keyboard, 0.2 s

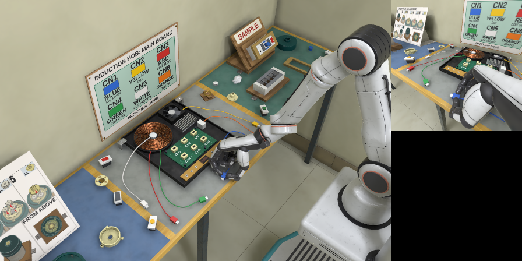R 102 1154 855, -24 87 -44, -87 0 49, 0, tips 25 51 154, 26 83 156, 9 61 97, -14 57 87, -30 57 78. Base. Camera 1153, 0 73 69, 100 0 0

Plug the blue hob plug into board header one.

> r2 w1 thumb 0 -1 1 middle 0 0 -2 ring 0 1 -3 little -1 1 -3
